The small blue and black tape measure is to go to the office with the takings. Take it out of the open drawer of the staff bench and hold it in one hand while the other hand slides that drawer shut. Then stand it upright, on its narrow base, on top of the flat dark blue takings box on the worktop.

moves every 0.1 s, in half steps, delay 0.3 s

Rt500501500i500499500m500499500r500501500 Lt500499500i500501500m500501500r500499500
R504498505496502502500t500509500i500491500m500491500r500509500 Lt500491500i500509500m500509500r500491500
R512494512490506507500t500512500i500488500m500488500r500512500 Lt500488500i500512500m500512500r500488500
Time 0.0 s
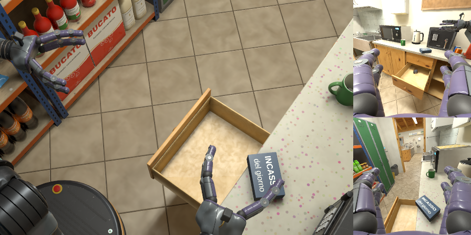C565 R531744324544507589589510455151t522413676i522587676m478587676r478413676e420807269 L412765419598507482482498402151t522588676i522412676m478412676r478588676e269803372

R520492520483510512500t500511500i500489500m500489500r500511500 Lt500489500i500511500m500511500r500489500
R525492526479514516500t500507499i500490499m500490499r500510499 Lt500492500i500511500m500511500r500489500
R528494529476516519500t500505500i500489500m500489500r500511500 Lt500495500i500511500m500511500r500489500
R530494533476516519500t500505500i500489500m500489500r500511500 Lt500495500i500511500m500511500r500489500
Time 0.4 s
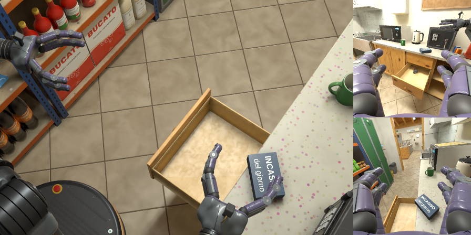C565 R533743326547513587587510452135t522423676i522577676m478577676r478423676e422806267 L412765419598507482482498402135t522577676i522423676m478423676r478577676e269803372

R529496535478518519500t500506500i500488500m500488500r500512500 Lt500494500i500511500m500511500r500489500
R529498535478520520500t500508500i500489500m500489500r500511500 Lt500493500i500511500m500511500r500489500
R527500536478522520500t500508500i500489500m500489500r500511500 Lt500492500i500511500m500511500r500489500
R528504538480524520500t500509500i500488500m500488500r500512500 Lt500492500i500511500m500511500r500489500
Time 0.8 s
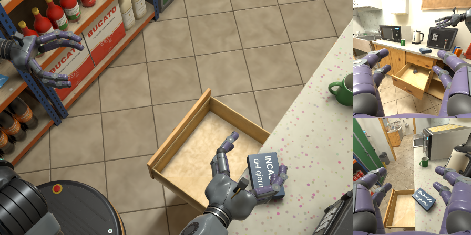C565 R539743333553535577579513440114t522430676i522564676m478564676r478436676e433797256 L412765419598507482482498402114t522569676i522436676m478436676r478564676e269803372

R529508540483524521500t500509500i500488500m500488500r500512500 Lt500491500i500512500m500512500r500488500
R527510541485526520500t500509500i500488500m500488500r500512500e569436498 Lt500491500i500512500m500512500r500488500
R524512540487528519500t500509500i500495500m500495500r500505500 Lt500491500i500512500m500512500r500488500
R522516540488528518500t500509500i500495500m500495500r500505500 Lt500491500i500512500m500512500r500488500
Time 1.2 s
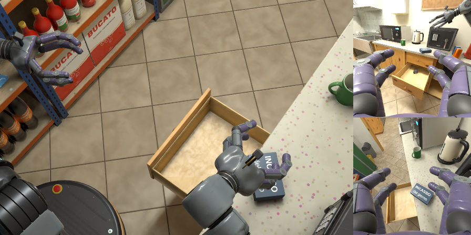C565 R546745340558555561565514426090t522441676i522550676m478550676r478450676e449784250 L412765419598507482482498402091t522559676i522449676m478449676r478551676e269803372

R522520540490528517500t500512500 Lt500489500i500512500m500512500r500488500
R520522541492528517500t500504500i500492499m500492499r500508499 Lt500488500i500512500m500512500r500488500
R517524543494530516500t500514497i500476494m500476494r500524494 Lt500488500i500513500m500513500r500487500
R514528542495532513500t500504499i500495499m500495499r500505499 Lt500487500i500512500m500512500r500488500
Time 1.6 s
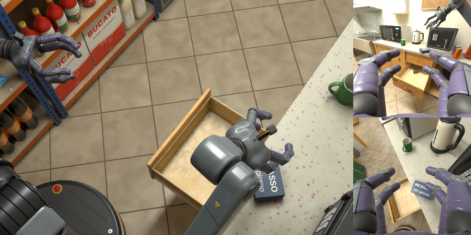C565 R552748349559568542546514412070t522453676i522542676m478542676r478459676e464769250 L412765419598507482482498402065t522548676i522463676m478463676r478537676e269802372

R511524535496526511500t500501500i500507501m500507501r500493501 Lt500487500i500506500m500506500r500494500
R504516524499518507500 Lt500487500i500504500m500504500r500496500
R502512514502512504500t500498501 Lt500496499i500508498m500508498r500492498
R505514507502512504500e509490511 Lt500488495i500521492m500521492r500479492
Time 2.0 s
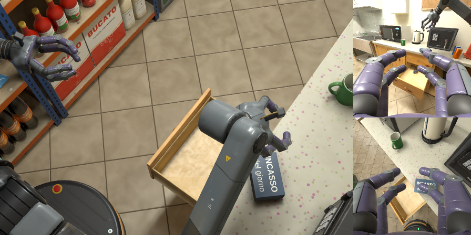C565 R556755357559577524523513403046t522463675i522528674m478528674r478472674e476749252 L412765419598507482482498402034t522532676i522478676m478478676r478522676e269802372

R506514508502512504500e511522526 Lt500495498i500505498m500505498r500495498
R504514518500510504500e513534534 Lt500489497i500510496m500510496r500490496
R502520525500516504500e516546552 Lt500502503i500488504m500489504r500511504
R502526530500524504500e518552566
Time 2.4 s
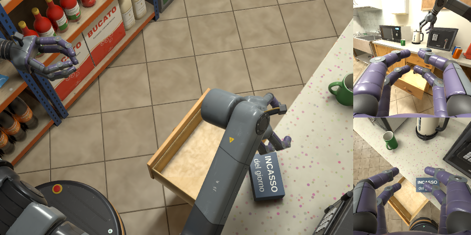C565 R557758359559579517511513401060t522460676i522539676m478539676r478461676e480737254 L411765419598507482482498402008t522519674i522491672m478491672r478509672e269803372

R502534534500528504500
R501538537499532503500
R498542536501536502500e512526567 Lt500501500
R496542535502536499500e512508556
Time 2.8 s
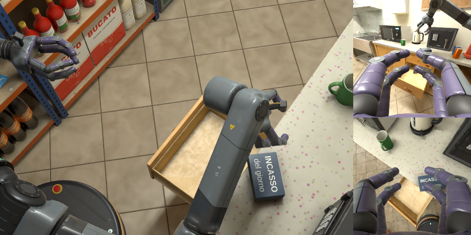C565 R558763364557581509496513401060t522460676i522539676m478539676r478461676e483747265 L412765419598507482482498402016t522518676i522483675m478483675r478517675e269803372

R495544533501536497500e511504554
R492546532499534498500e509504555
R488546532498534496500e506504554
R487546530499534494500e504504553
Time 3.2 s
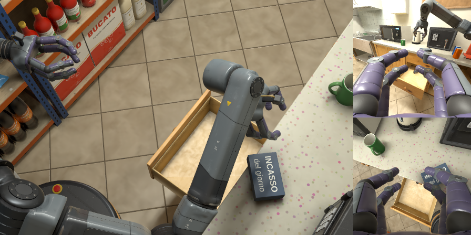C565 R557772372557582494469514406060t522460676i522539676m478539676r478461676e486753279 L412765419598507482482498402019t522519676i522481675m478481676r478519676e269802372

R484548529499534494500e502504554
R483548525498534495500e501502556
R480548524497534493500e500502559
R480546524494534492500e498498560
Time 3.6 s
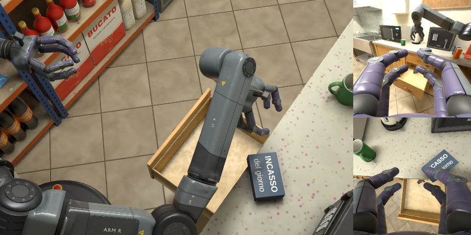C565 R555783378555580478446515417060t522460676i522539676m478539676r478461676e488754292 L412765419598507482482498402019t522520676i522481675m478481676r478519676e269802372

R479544522494532492500e496498561
R480538520495528493500e496494554
R482532514495524493500e496490545
R485526511496518495500e497488538
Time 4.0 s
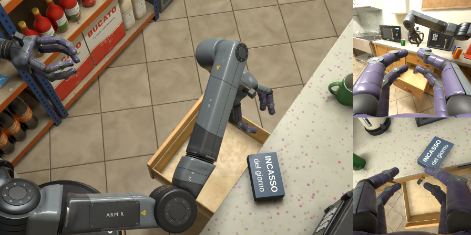C565 R551793383552576461427515434060t522460676i522539676m478539676r478461676e487754305 L412765419598507482482498402019t522520676i522481675m478481676r478519676e269802372

R490518507497512497500e498488525
hold
hold
hold
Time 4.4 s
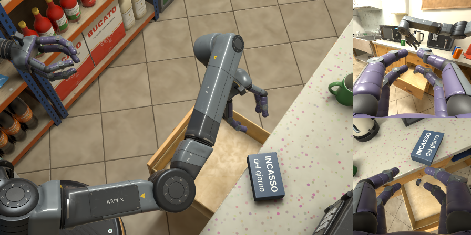C565 R547799385548572450418517446060t522460676i522539676m478539676r478461676e487752315 L412765419598507482482498402019t522520676i522481675m478481676r478519676e269802372

R500500500
R500504500 L500502500
R500508500e500508500 L500508500e501510502
R500514500e500516500 L500516500e501520502
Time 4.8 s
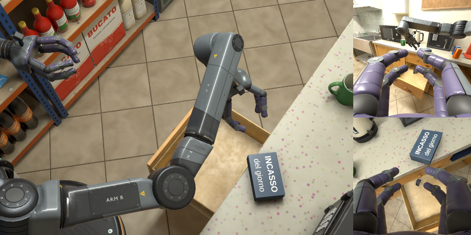C565 R547800385547572449417517447060t522460676i522539676m478539676r478461676e486751317 L412765419598507482482498402019t522520676i522481675m478481676r478519676e269802372

R500522500e500524500 L500522500e501526502
R500528500e500528500 L500526500e501530502
R500534500e500534500 L500534500e501536502
R500540500e500540500 L500540500e500540500
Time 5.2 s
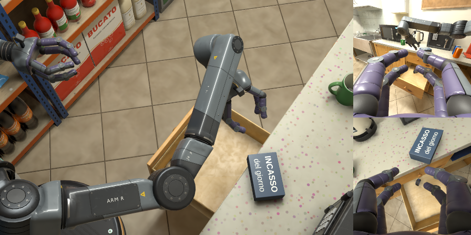C565 R547803386547572449417517447060t522460676i522539676m478539676r478461676e486753317 L412768419598507482482498402019t522520676i522481675m478481676r478519676e269804372

R500546500e498542501 L500546500e499540498
R500550500e498544501 L500550500e499540494
R500548500e498542501 L500548500e499540494
R500540500e500540500 L500540500e499540498
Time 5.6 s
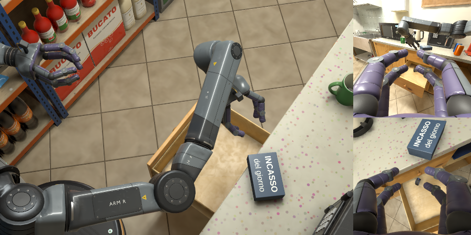C565 R547811386547572449417517447060t522460676i522539676m478539676r478461676e486760317 L412776419598507482482498402019t522520676i522481675m478481676r478519676e269812372

R500536500e500538500 L498538501e499540503
R500540500e500542500 L498540501e498540501
R499540498e500540500 L500540500e500540500
R500540500e500538500 L502538499e500540500
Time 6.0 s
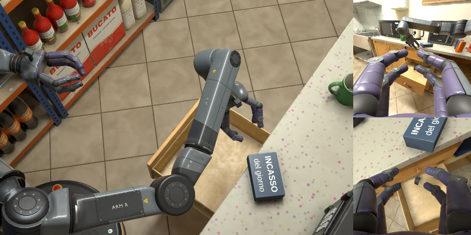C565 R547821386547572449417517447060t522460676i522539676m478539676r478461676e486770317 L412786419598507482482498402019t522520676i522481675m478481676r478519676e269821371

R500538500e500538500 L499538498e501540502
R500540500e500542500 L499540498e500542500
R500540500e500542500 L500542500e500542500
R500540500e500542500 L500540500e501540502
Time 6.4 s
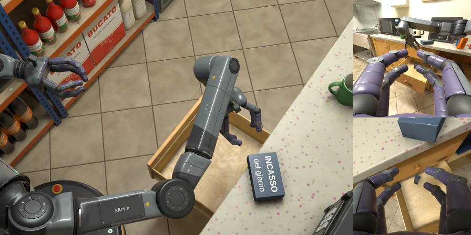C565 R547830386547572449417517447060t522460676i522539676m478539676r478461676e486779317 L412795419598507482482498402019t522520676i522481675m478481676r478519676e269830371

R500538500e500540500 L500538500e499540503
R498542501e500540500 L500540500e500540500
R499540498e500540500 L498542501e500540500
R499540498e500540500 L498540501e500540500
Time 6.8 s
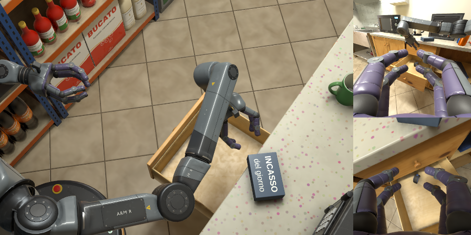C565 R547839386547572449417517447060t522460676i522539676m478539676r478461676e486788317 L412804419598507482482498402019t522520676i522481675m478481676r478519676e269839371

R500538500e500540500 L500538500e501540502
R500538500e501540502 L500538500e501540502
R500542500e500540500 L500542500e500540500
R500540500e500540500 L500542500e500540500
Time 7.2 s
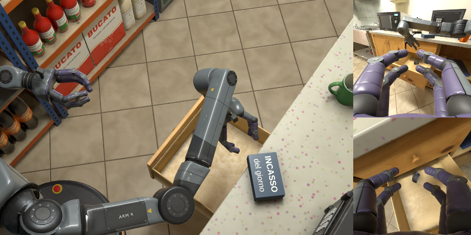C565 R547848385547572449417517447060t522460676i522539676m478539676r478461676e486797317 L411813419598507482482498402019t522520676i522481675m478481676r478519676e269848371

R500538500e500540500 L500538500e500540500
R500536500e500540500 L500536500e501540502
R500540500e500540500 L500540500e500540500
R500540500e500540500 L500540500e500540500
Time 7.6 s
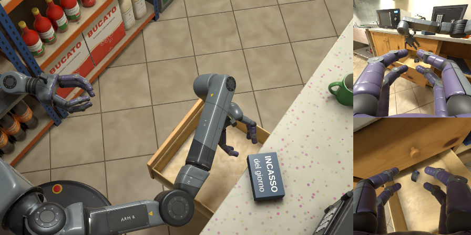C565 R547857386547572449417517447060t522460676i522539676m478539676r478461676e486806317 L412823419598507482482498402019t522520676i522481675m478481676r478519676e269857371

R500540500e500540500 L500540500e500540500
R500538500e500540500 L499538498e500540500
R500540500e500540500 L499538498e500540500
R500540500e500540500 L500540500e501540502
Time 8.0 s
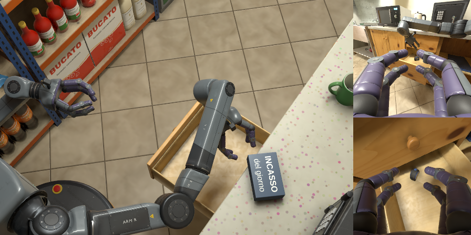C565 R547866386547572449417517447060t522460676i522539676m478539676r478461676e486815317 L412831419598507482482498402019t522520676i522481675m478481676r478519676e269865371

R500542500e500540500 L500542500e500540500
R500540500e500540500 L500540500e500540500
R500538500e500540500 L500540500e500540500
R500538500e500540500 L500538500e501540502
